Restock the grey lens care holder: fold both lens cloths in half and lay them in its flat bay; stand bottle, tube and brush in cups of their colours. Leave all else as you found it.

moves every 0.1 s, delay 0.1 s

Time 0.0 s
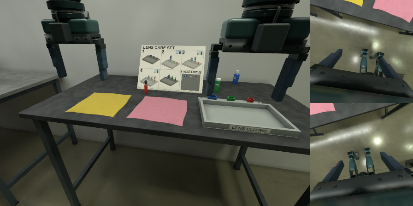C526 R541529315500600499598500479110e589487259 L452526342500600501598500479110e404494289 E511526

hold
R500498500 L500498500
R500494500e500494500 L500494500e500494500
R500488500e500487500 L500488500e500487500
R500483500e500482500 L500483500e500482500
R500478500e500480500 L500478500e501480500
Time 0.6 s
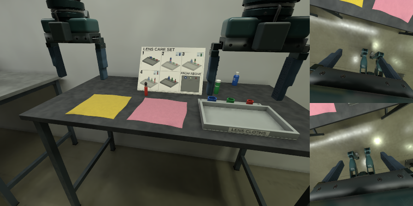C526 R541528315500600499598500479110e589487259 L452526342500600501598500479110e404494289 E511526

R500475500e499479500 L500475500e502478500
R500476500e499479500 L500476500e501478500
R500479500e500479500 L500479500e500479500
R500480500e500479500 L500480500e500480500
R500480500e500480500 L500480500e500480500
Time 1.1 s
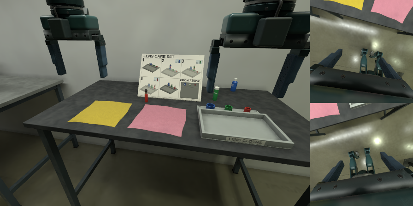C526 R541527315500600499598500479110e589487259 L452524342500600501598500479110e405494289 E511526

R500481500e500480500 L500481500e500480500
R500480500e500480500 L500480500e500480500
R500480500e500480500 L500480500e500480500
R500480500e500480500 L500480500e500480500
R500481500e500480500 L500481500e500480500
